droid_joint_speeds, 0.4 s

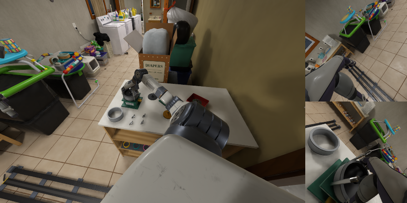R joints 21 44 6 77 58 -73 -45, 577 -516 105, 7 -14 -99, 89 46 0, 96, tips 16 -15 121, 22 113 120, 4 111 124, -12 106 122, -28 103 103. L joints 93 12 -67 83 55 -98 61, 625 -5 405, 0 0 -100, -100 0 0, 96, tips 15 12 123, 21 -106 124, 4 -106 125, -13 -107 122, -28 -104 102. Torso joints 787. Base. Head -58 46. Camera 93 -69 661, 37 -60 -72, -85 -52 0

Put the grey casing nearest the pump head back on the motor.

[0.00, -0.01, -0.01, -0.03, 0.00, 0.02, -0.02, 0.00, 0.002, -0.008, 0.000, -0.001, 0.013, -0.003, -0.002, 0.012, 0.000, 0.000, 0.007, 0.000, 0.000, 0.000, 0.000, 0.00, 0.00, 0.00, -0.01, 0.00, 0.00, 0.00, 0.00, 0.000, 0.000, 0.000, 0.000, 0.000, 0.000, 0.000, 0.000, 0.000, 0.000, 0.000, 0.000, 0.000, 0.000, 0.000, 0.000, 0.000, 0.000, 0.000, 0.00, 0.00]
